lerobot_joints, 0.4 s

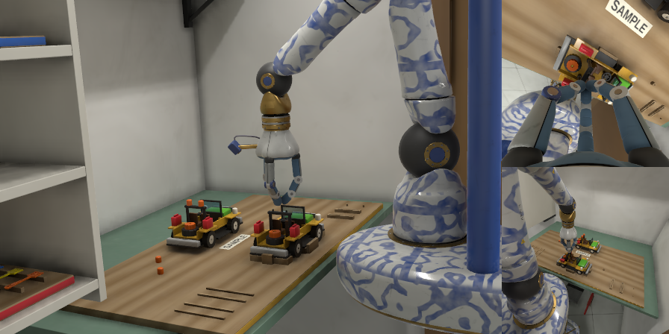R joints -28 2 -25 131 1 47 94, 370 21 137, 1 0 -100, -2 -100 0, 2, tips 0 -8 147, 8 5 147, -7 6 147. Torso joints 486. Base. Camera -203 1212 471, 46 -86 -20, -89 -46 -6
{"j1.pos": -28.2, "j2.pos": 1.9, "j3.pos": -24.7, "j4.pos": 131.0, "j5.pos": 1.1, "j6.pos": 46.8, "j7.pos": 94.0, "grip.pos": 1, "thumb_x.pos": 0.0, "thumb_y.pos": -8.0, "thumb_z.pos": 146.8, "index_x.pos": 7.7, "index_y.pos": 5.0, "index_z.pos": 146.6, "middle_x.pos": -7.4, "middle_y.pos": 5.7, "middle_z.pos": 146.6, "t1.pos": 485.6, "forward.pos": 0.0, "left.pos": 0.0, "turn_left.pos": 0.0}

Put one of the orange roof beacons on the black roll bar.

{"j1.pos": -28.4, "j2.pos": 1.4, "j3.pos": -24.4, "j4.pos": 129.8, "j5.pos": 0.7, "j6.pos": 48.5, "j7.pos": 94.6, "grip.pos": 8, "thumb_x.pos": 0.0, "thumb_y.pos": -16.7, "thumb_z.pos": 146.9, "index_x.pos": 14.1, "index_y.pos": 8.2, "index_z.pos": 146.8, "middle_x.pos": -14.1, "middle_y.pos": 8.2, "middle_z.pos": 146.7, "t1.pos": 485.8, "forward.pos": 0.0, "left.pos": 0.0, "turn_left.pos": 0.0}
